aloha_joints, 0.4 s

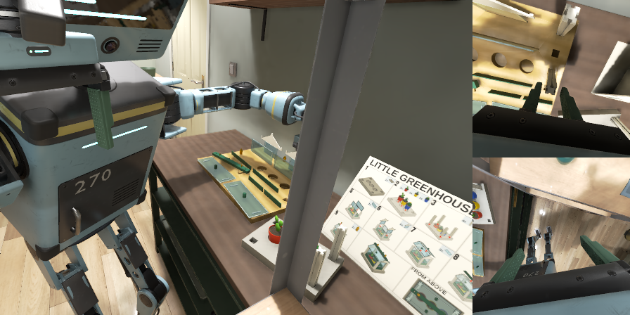R joints 153 46 -84 103 -51 115 -112, 367 -228 466, 0 0 -100, 0 -100 0, 110. L joints 117 75 -97 87 -89 88 72, 474 533 148, 0 0 -100, 87 -50 0, 36. Torso joints 444. Base. Camera 657 -350 600, -43 79 -44, 86 50 7
[2.043, 1.308, -1.691, 1.515, -1.552, 1.530, 1.257, 0.33, 2.669, 0.798, -1.472, 1.798, -0.898, 2.007, -1.961, 1.00, 0.444, 0.000, 0.000, 0.000]

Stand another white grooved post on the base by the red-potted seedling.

[1.976, 1.301, -1.706, 1.506, -1.564, 1.450, 1.255, 0.33, 2.668, 0.798, -1.473, 1.798, -0.898, 2.007, -1.961, 1.00, 0.444, 0.000, 0.000, 0.000]
